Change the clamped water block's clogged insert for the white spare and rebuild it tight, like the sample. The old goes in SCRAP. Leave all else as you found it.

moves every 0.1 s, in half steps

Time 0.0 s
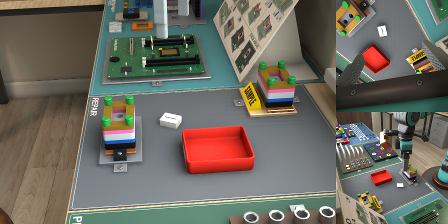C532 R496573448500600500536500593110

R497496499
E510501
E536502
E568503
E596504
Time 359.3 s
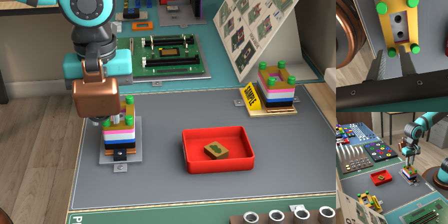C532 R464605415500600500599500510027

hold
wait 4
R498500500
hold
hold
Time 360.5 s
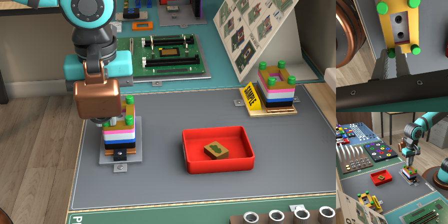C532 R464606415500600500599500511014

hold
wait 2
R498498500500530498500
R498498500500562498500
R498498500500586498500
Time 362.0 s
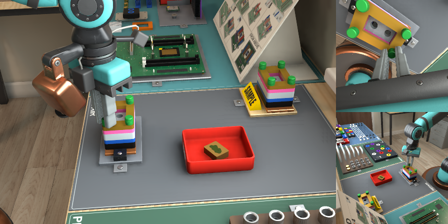C532 R464606415500600500575499434014

R499496499500500500522
hold
hold
R499498501
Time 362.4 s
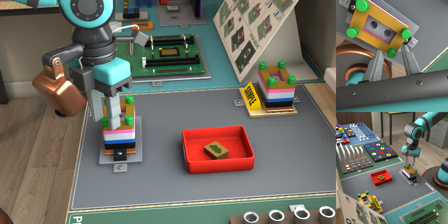C532 R464606415500600500575499434036

R499486501
R499464501
R497434500
R497410500
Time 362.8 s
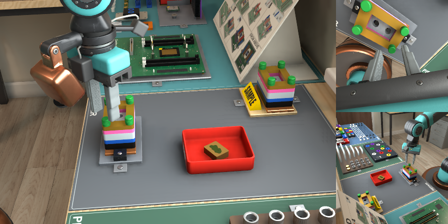C532 R464599415500600500575499434036

R497398500
R499394499
R499404499
R499422499
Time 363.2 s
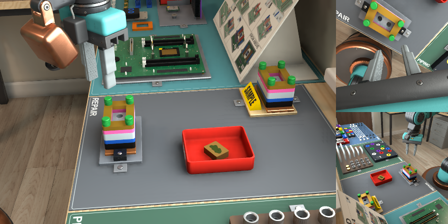C532 R464583415500600500575499434036

R497446500
R497470500
hold
hold
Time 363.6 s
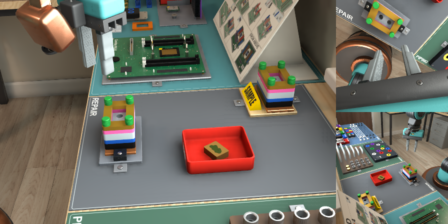C532 R464578415500600500575499434036

hold
hold
hold
hold
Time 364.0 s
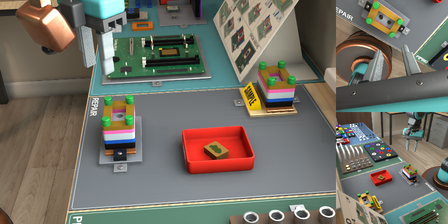C532 R464578415500600500575499434036

hold
hold
hold
hold
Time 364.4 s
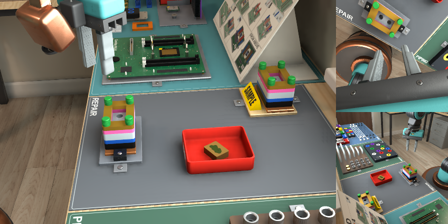C532 R464578415500600500575499434036

done
